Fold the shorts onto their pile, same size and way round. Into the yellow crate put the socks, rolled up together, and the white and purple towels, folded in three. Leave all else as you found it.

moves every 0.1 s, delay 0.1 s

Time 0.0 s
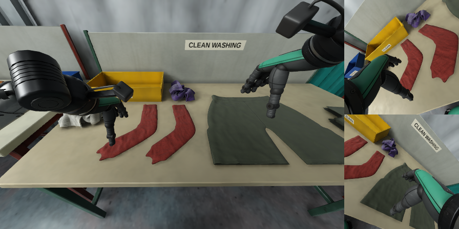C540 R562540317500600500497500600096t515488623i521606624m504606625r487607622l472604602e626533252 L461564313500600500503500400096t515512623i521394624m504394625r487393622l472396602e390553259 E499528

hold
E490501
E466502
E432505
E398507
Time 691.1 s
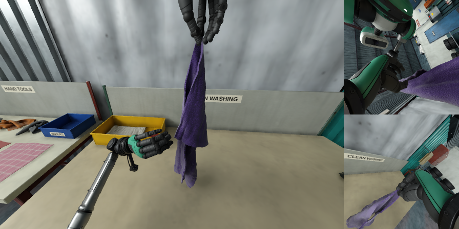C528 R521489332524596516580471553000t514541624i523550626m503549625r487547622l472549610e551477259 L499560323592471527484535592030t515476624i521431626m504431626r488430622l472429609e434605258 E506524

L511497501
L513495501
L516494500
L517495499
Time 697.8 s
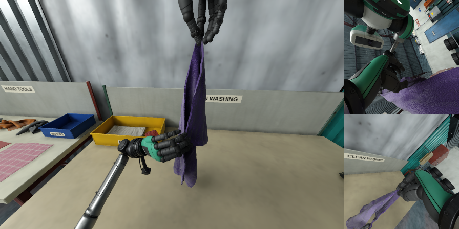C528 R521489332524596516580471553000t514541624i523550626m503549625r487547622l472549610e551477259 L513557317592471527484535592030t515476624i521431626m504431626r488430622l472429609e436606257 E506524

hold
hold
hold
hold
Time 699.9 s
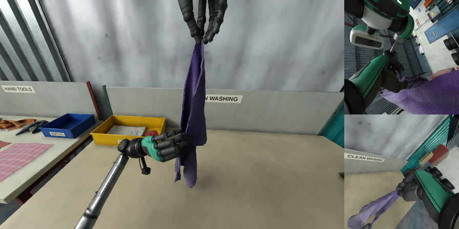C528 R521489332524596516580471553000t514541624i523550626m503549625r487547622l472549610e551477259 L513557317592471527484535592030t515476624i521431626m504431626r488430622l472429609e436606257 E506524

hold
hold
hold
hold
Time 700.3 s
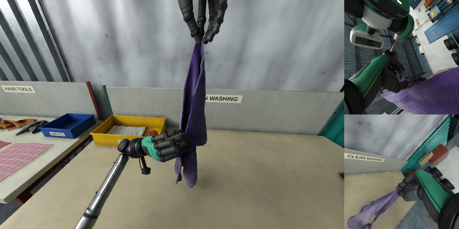C528 R521489332524596516580471553000t514541624i523550626m503549625r487547622l472549610e551477259 L513557317592471527484535592030t515476624i521431626m504431626r488430622l472429609e436606257 E506524

hold
hold
hold
hold
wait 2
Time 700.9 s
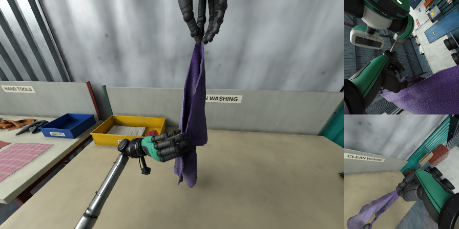C528 R521489332524596516580471553000t514541624i523550626m503549625r487547622l472549610e551477259 L513557317592471527484535592030t515476624i521431626m504431626r488430622l472429609e436606257 E506524

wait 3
L502500500
L509500500
L515501501
L513501501
hold
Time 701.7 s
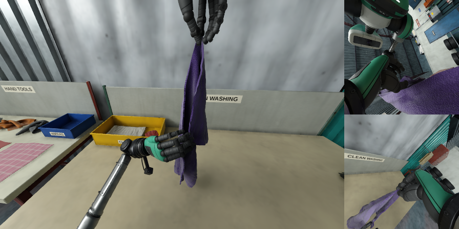C528 R521489332524596516580471553000t514541624i523550626m503549625r487547622l472549610e551477259 L516557317592471527484535592030t515476624i521431626m504431626r488430622l472429609e438606258 E506524

hold
hold
hold
hold
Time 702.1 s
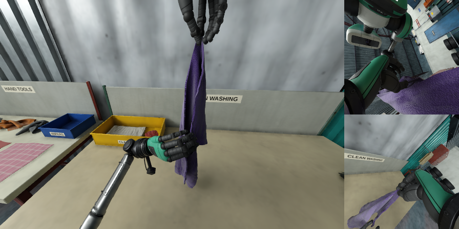C528 R521489332524596516580471553000t514541624i523550626m503549625r487547622l472549610e551477259 L517557317592471527484535592030t515476624i521431626m504431626r488430622l472429609e439606258 E506524

hold
hold
hold
hold
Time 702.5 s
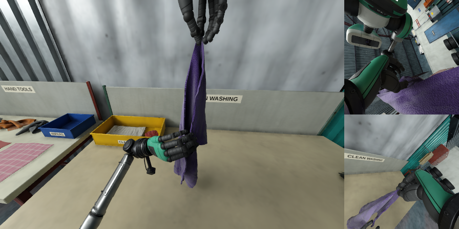C528 R521489332524596516580471553000t514541624i523550626m503549625r487547622l472549610e551477259 L517557317592471527484535592030t515476624i521431626m504431626r488430622l472429609e439606258 E506524

hold
hold
hold
hold
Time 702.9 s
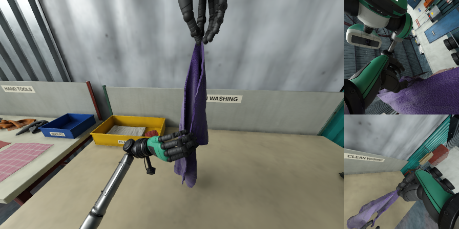C528 R521489332524596516580471553000t514541624i523550626m503549625r487547622l472549610e551477259 L517557317592471527484535592030t515476624i521431626m504431626r488430622l472429609e439606258 E506524

hold
hold
hold
hold
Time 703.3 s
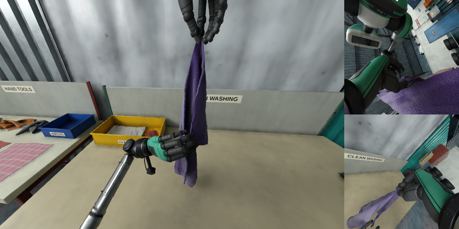C528 R521489332524596516580471553000t514541624i523550626m503549625r487547622l472549610e551477259 L517557317592471527484535592030t515476624i521431626m504431626r488430622l472429609e439606258 E506524

hold
hold
hold
hold
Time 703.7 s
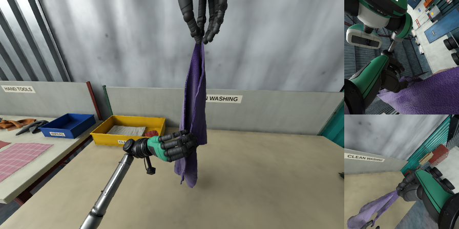C528 R521489332524596516580471553000t514541624i523550626m503549625r487547622l472549610e551477259 L517557317592471527484535592030t515476624i521431626m504431626r488430622l472429609e439606258 E506524

hold
hold
hold
hold
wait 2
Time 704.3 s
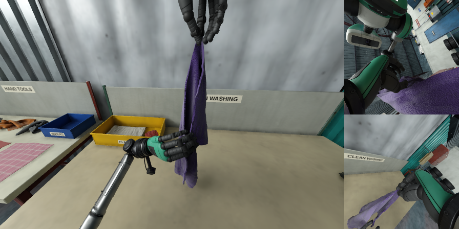C528 R521489332524596516580471553000t514541624i523550626m503549625r487547622l472549610e551477259 L517557317592471527484535592030t515476624i521431626m504431626r488430622l472429609e439606258 E506524

hold
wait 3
L500500507
L499500513
L499499511
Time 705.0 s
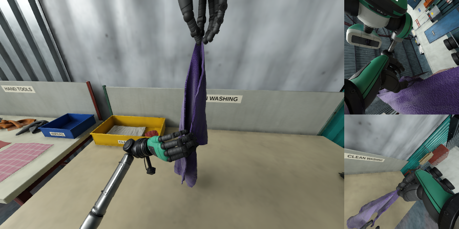C528 R521489332524596516580471553000t514541624i523550626m503549625r487547622l472549610e551477259 L517557318592471527484535592030t515476624i521431626m504431626r488430622l472429609e439606259 E506524

hold
hold
hold
hold
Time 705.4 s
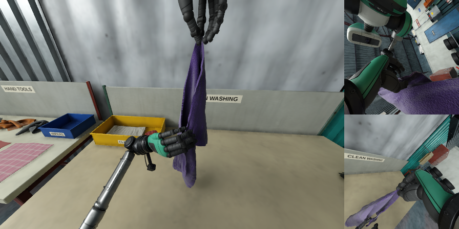C528 R521489332524596516580471553000t514541624i523550626m503549625r487547622l472549610e551477259 L517557321592471527484535592030t515476624i521431626m504431626r488430622l472429609e440605261 E506524

hold
hold
hold
hold
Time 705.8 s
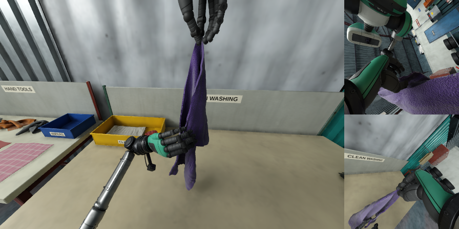C528 R521489332524596516580471553000t514541624i523550626m503549625r487547622l472549610e551477259 L517557321592471527484535592030t515476624i521431626m504431626r488430622l472429609e440605261 E506524

hold
hold
hold
hold
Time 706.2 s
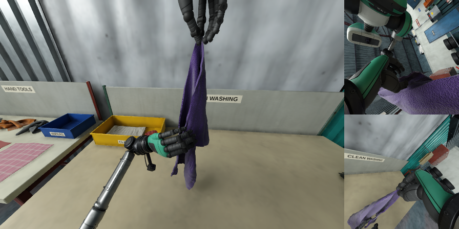C528 R521489332524596516580471553000t514541624i523550626m503549625r487547622l472549610e551477259 L517557321592471527484535592030t515476624i521431626m504431626r488430622l472429609e440605261 E506524

hold
hold
hold
hold
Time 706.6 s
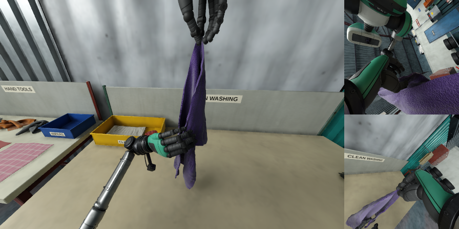C528 R521489332524596516580471553000t514541624i523550626m503549625r487547622l472549610e551477259 L517557321592471527484535592030t515476624i521431626m504431626r488430622l472429609e440605261 E506524

hold
hold
hold
hold
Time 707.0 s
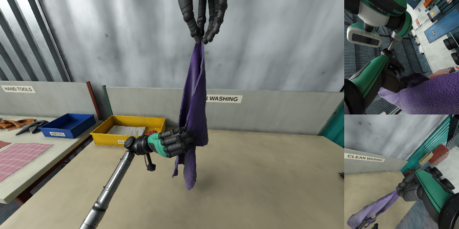C528 R521489332524596516580471553000t514541624i523550626m503549625r487547622l472549610e551477259 L517557321592471527484535592030t515476624i521431626m504431626r488430622l472429609e440605261 E506524

hold
hold
hold
hold
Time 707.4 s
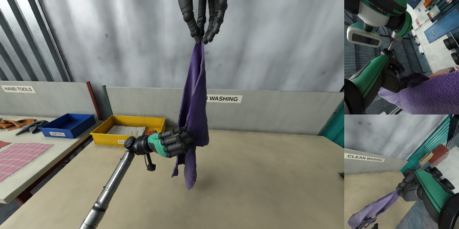C528 R521489332524596516580471553000t514541624i523550626m503549625r487547622l472549610e551477259 L517557321592471527484535592030t515476624i521431626m504431626r488430622l472429609e440605261 E506524

hold
hold
hold
hold
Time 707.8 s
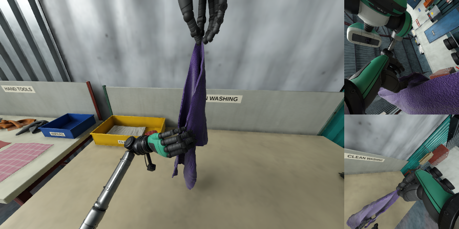C528 R521489332524596516580471553000t514541624i523550626m503549625r487547622l472549610e551477259 L517557321592471527484535592030t515476624i521431626m504431626r488430622l472429609e440605261 E506524

hold
hold
hold
hold
hold
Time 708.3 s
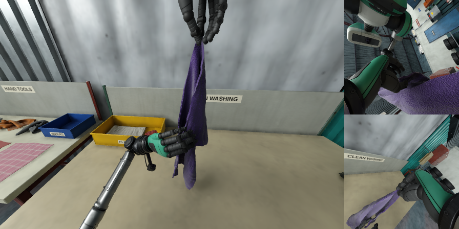C528 R521489332524596516580471553000t514541624i523550626m503549625r487547622l472549610e551477259 L517557321592471527484535592030t515476624i521431626m504431626r488430622l472429609e440605261 E506524

hold
hold
hold
L498502500t500495500i500506500m500506500r500506500l500505500
L496503500
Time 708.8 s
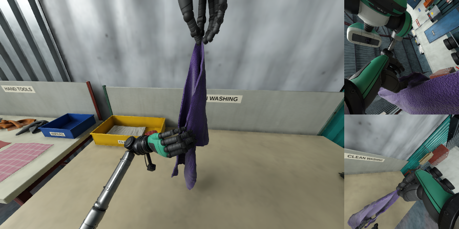C528 R521489332524596516580471553000t514541624i523550626m503549625r487547622l472549610e551477259 L517557321592471527484535592030t515476624i521431626m504431626r488430622l472429609e440605261 E506524

L495504501t500495500i500506500m500506500r500506500l501506500
L495503502t500496500i500506500m500506500r500506500l501506500
L497503503t500496500i500506500m500506500r500506500l500506500
Lt500496500i500506500m500506500r500506500l500506500
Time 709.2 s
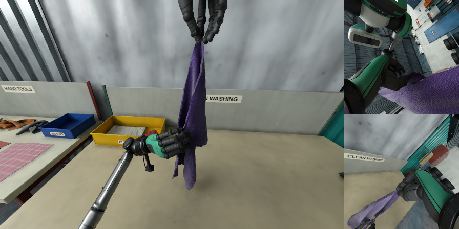C528 R521489332524596516580471553000t514541624i523550626m503549625r487547622l472549610e551477259 L515559322592471527484535592016t515470624i521439626m504439626r488438622l473437610e439605260 E506524

L500501502t500496500i500506499m500506499r500506500l500506500
L500500503t500496500i500506499m500506499r500506500l500506500
L499500503t500496500i500506500m500506500r500506499l500506500
L499501503t500495500m500505500r500506499l500506500
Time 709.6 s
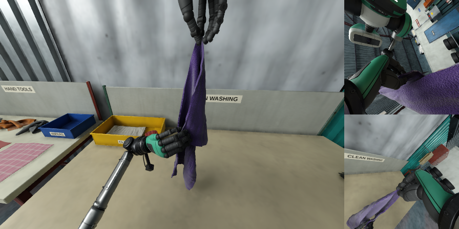C528 R521489332524596516580471553000t514541624i523550626m503549625r487547622l472549610e551477259 L515559323592471527484535592004t515465624i521446625m504446625r488446622l472444610e439605261 E506524

Lt500495500i500505499m500505500r500506500l500506500
L500501501t500493499i500506498m500505499
Li499505498m500502499
Lt501485495i499509497m501504497
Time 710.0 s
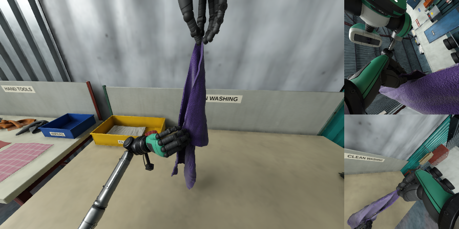C528 R521489332524596516580471553000t514541624i523550626m503549625r487547622l472549610e551477259 L514560324592471527484535592002t515465625i522447626m503450626r487452622l472451610e439605261 E506524

L500499500t502478492i498513495m501506496
Lt502476490i498515494m501508496
Lt502476491m501507497
hold
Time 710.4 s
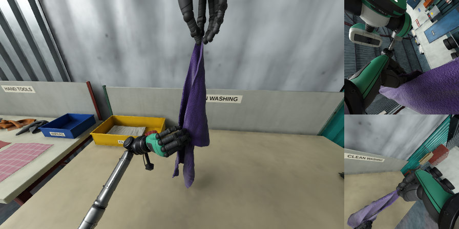C528 R521489332524596516580471553000t514541624i523550626m503549625r487547622l472549610e551477259 L514560324592471527484535592000t514464625i520447626m504450626r488453622l472451610e439605261 E506524

hold
hold
hold
hold
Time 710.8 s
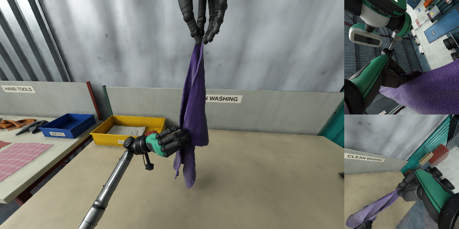C528 R521489332524596516580471553000t514541624i523550626m503549625r487547622l472549610e551477259 L514560324592471527484535592000t514464625i519447626m504450626r488453622l472451610e439605261 E506524

hold
hold
hold
hold
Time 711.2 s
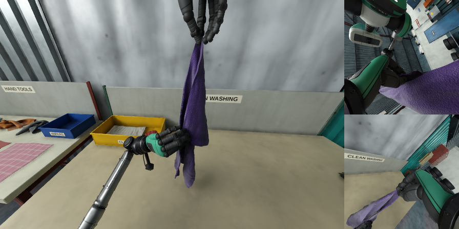C528 R521489332524596516580471553000t514541624i523550626m503549625r487547622l472549610e551477259 L514560324592471527484535592000t514464625i519447626m504450626r488453622l472451610e439605261 E506524

hold
hold
hold
hold
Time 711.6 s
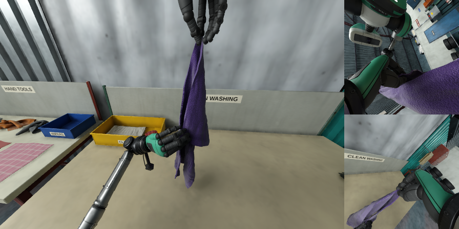C528 R521489332524596516580471553000t514541624i523550626m503549625r487547622l472549610e551477259 L514560324592471527484535592000t514464625i519447626m504450626r488453622l472451610e439605261 E506524

hold
hold
hold
hold
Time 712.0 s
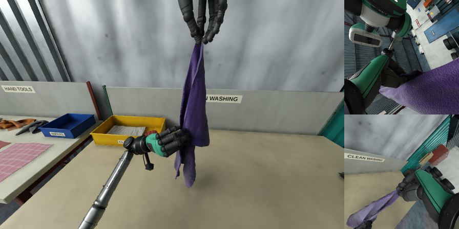C528 R521489332524596516580471553000t514541624i523550626m503549625r487547622l472549610e551477259 L514560324592471527484535592000t514464625i519447626m504450626r488453622l472451610e439605261 E506524

hold
hold
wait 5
R504499500500501502500 L499498501
R507498501500502504500 L498496502499500500500
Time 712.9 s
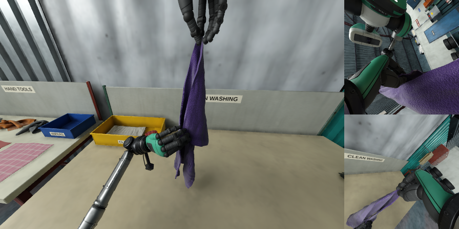C528 R521489332524596516580471553000t514541624i523550626m503549625r487547622l472549610e551477259 L514560324592471527484535592000t514464625i519447626m504450626r488453622l472451610e439605261 E506524

R509497502499503505500 L498494503499500501500
R510497502499504506500e503499499 L498493503499500501500
R510497502500504506500 L497493503498500501500
R510497501500504506500 L497493503498499501500
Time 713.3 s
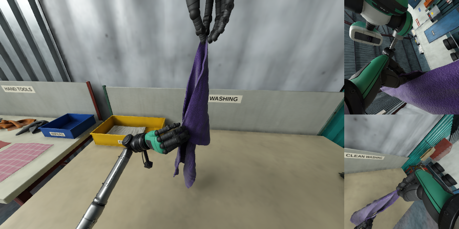C528 R525488333518597515584477549000t515541624i523550626m503549625r487547622l472549610e553477259 L513558325592472527484536592000t514464625i519447626m504450626r488453622l472451610e439604263 E506524

R511497501500505506500 L497492503498499502500e493497505
R513497502500505507500e506500499 L497492504
R513497503500505508500e506499499 L497492504498500501500
R512497502500505508500e507499499 L497491504498500501500
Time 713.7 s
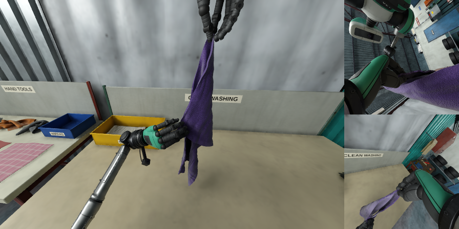C528 R529487333510599514589485544000t515541624i523550626m503549625r487547622l472549610e556477259 L512554326593475528483538591000t514464625i519447626m504450626r488453622l472451610e437603264 E506524

R513498502499505508500e507500500 L497490504498500502500
R514498502499505508500e507500500 L497489504498499502500
R514497502500506509500e508501501 L497489505498499502500
R514497502500506509500e508501501 L497488505498499502500
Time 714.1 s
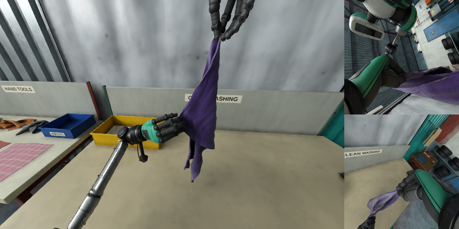C528 R534486334499599512593496537000t515541624i523550626m503549625r487547622l472549610e559477259 L511551328593478530481541589000t514464625i519447626m504450626r488453622l472451610e435601267 E506524

R515498503500506509500e508501501 L497488505498500502500
R514498503499506509500e507502501 L498487505498500501500
R515498502499506509500e508501501 L498488505497499501500
R515499502500506510500e510500501 L498487505497499502500
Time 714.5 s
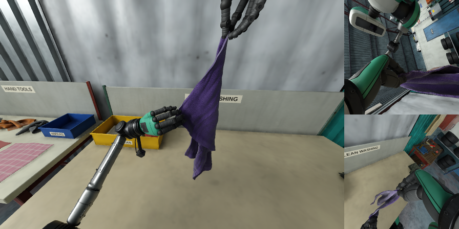C528 R539486335487598512595509529000t515541624i523550626m503549626r487547622l472549610e562477260 L510546331593481531480543588000t514464625i519447626m504450626r488453622l472451610e434599270 E506524

R515499503500507510500e509502500 L497486505498499502500
R515499503500507510500e508502501 L498486505498500502500
R515499503499507510500e508503502 L498486506497500502500
R514499502499506510500e510502501 L498486506497500502500
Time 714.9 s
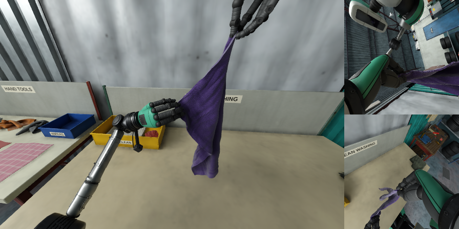C528 R545485337475596514595522520000t515541624i523550626m503549626r487547622l472549610e565478260 L509541333594485532478545586000t514464625i519447626m504450626r488453622l472451610e433597273 E506524

R515499502500507511500e510502501 L498485506497499502500
R515499502500507511500e510502501 L499485505498499502500
R515500502500507511500e509503502 L499485505498499502500
R514499503500507510500e510503502 L499484506497499502500
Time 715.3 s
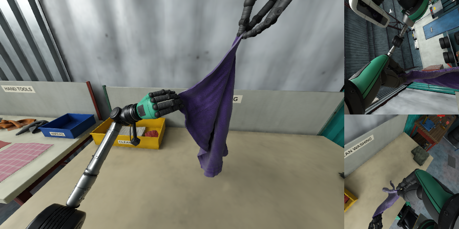C528 R550485338462591516592537511000t515541624i523550626m503549626r487547622l472549610e569479261 L508535335594489533476548584000t514464625i519447626m504450626r488453622l472451610e432593277 E506524

R514500503499507510500e510505502 L499485506497499502500
R514500502499507511500e511503502 L499483506497500502500
R514502502499507511500 L499485505497500502500
R514501502500507511500 L500483505498499502500
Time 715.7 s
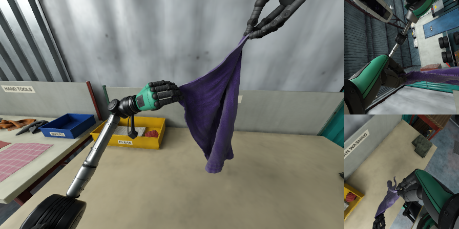C528 R556485339450584520586551501000t514541624i523550626m503549626r487547622l472549610e574480262 L508529338594493534474551582000t514464625i519447626m504450626r488453622l472451610e431589281 E506524

R514501502500507511500 L500484506498499502500
R513500502500507511500 L500483506497499502500
R512501503499507511500 L500484506497499502500
R512501503499507510500 L500483505497499502500
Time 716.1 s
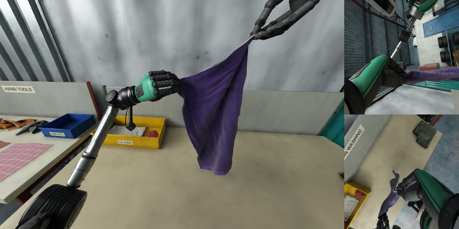C528 R561485341440576525577563493000t514541624i523550626m503549626r487547622l472549610e579482262 L508522341594497535471553580000t514464625i519447626m504450626r488453622l472451610e431585285 E506524

R512502502500507510500 L501484505497500502500
R512502502500506511500 L501483505498500502500
R512502501500506511500 L501483505498500502500
R511502502500506510500 L501484506498499502500
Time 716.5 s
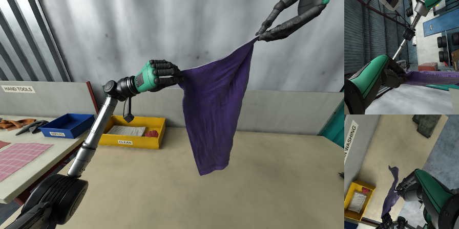C528 R565486342432566530566574486000t514541624i523550626m503549626r487547622l472549610e584484262 L508516343593501535470555578000t514464625i519447626m504450626r488453622l472451610e431580289 E506524

R511502502500507510500 L501484506497499502500
R510502502499507510500 L501484505497499502500e497485508
R509502502499506510500 L501484505498499502500
R509502502500506509500 L502484505498499502500
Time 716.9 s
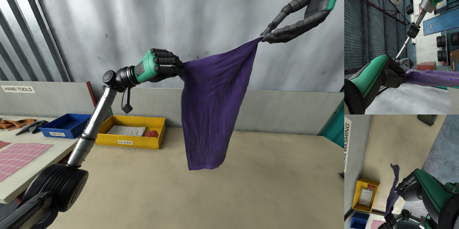C528 R570487343426557537553582479000t514541624i523550626m503550626r487547622l472549610e590487261 L509509345593506536467557575000t514464625i519447626m504450626r488453622l472451610e431574292 E506524

R509502501500506509500 L502485505498499502500
R509502501500506509500 L502485504498500501500
R508502501499505509500 L502485504498500501500
R507503502499505509500 L502485504498499502500
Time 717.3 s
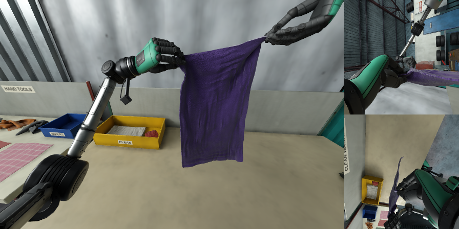C528 R573487344423547543540588475000t514541624i523550626m503550626r487547622l472549610e595489260 L509503348593509536466558574000t514464625i519447626m504450626r488453622l472451610e431568295 E506524

R507502502500505508500 L502486505498499502500
R507502501500505508500 L502486504498499501500
R506502501500505508500 L503487504498500501500
R506503501499505508500 L503487503498500501500
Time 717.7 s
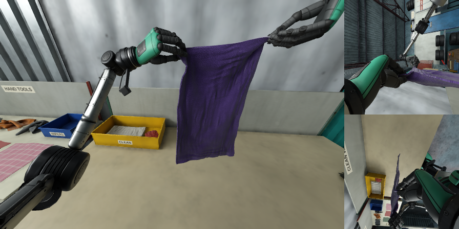C528 R576488345421538548527592472000t514541624i523550626m503550626r487547622l472549610e600492259 L510498350592512537464560571000t514464625i519447626m504450626r488453622l472451610e432562298 E506524

R505502501500505507500 L502488504498499502500
R505502501500504506500 L502488503
R504502501500504506500 L502489503499499501500
R504502501499504506500 L502490503498500501500
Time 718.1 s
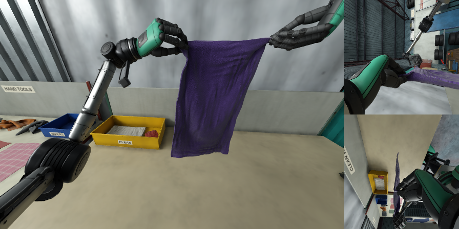C528 R578489346421531553517594471000t514541624i523550626m503550626r487547622l472549610e604494257 L511493351592515537462561570000t514464625i519447626m504450626r488453622l472451610e433557300 E506524

R504502500500503505500 L502490503
R503501500500503504500 L502492502499500501500
R502501500500502503500 L501495501
hold
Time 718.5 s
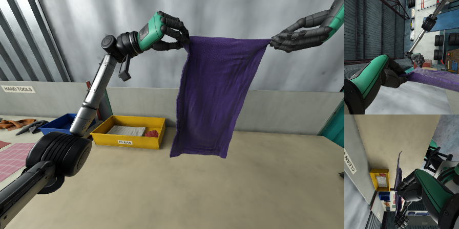C528 R579489347422526557509595469000t514541624i523550626m503550626r487547622l472549610e607496255 L512490352592517537461562569000t514464625i519447626m504450626r487453622l472451610e435553301 E506524

L499499500
hold
hold
hold
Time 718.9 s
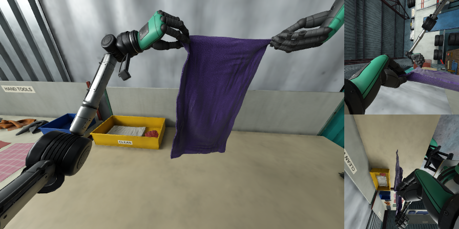C528 R579490347422525557508595469000t514541624i523550626m503550626r487547622l472549610e607497255 L512490352592517537461562569000t514464625i519447626m504450626r487453622l472451610e435553301 E506524

hold
hold
hold
hold
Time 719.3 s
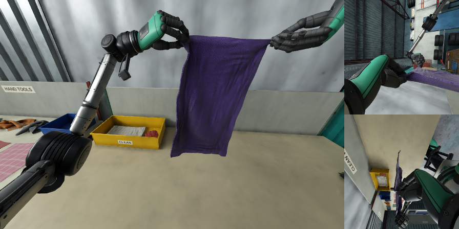C528 R579490347422525557508595469000t514541624i523550626m503550626r487547622l472549610e607497255 L512490352592517537461562569000t514464625i519447626m504450626r487453622l472451610e435553301 E506524

hold
hold
hold
hold
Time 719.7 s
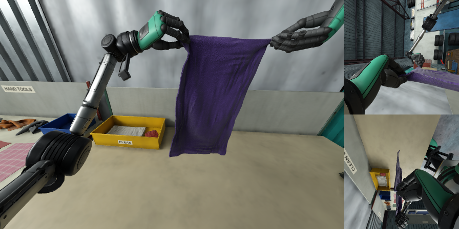C528 R579490347422525557508595469000t514541624i523550626m503550626r487547622l472549610e607496255 L512490352592517537461562569000t514464625i519447626m504450626r487453622l472451610e435553301 E506524

hold
hold
hold
hold
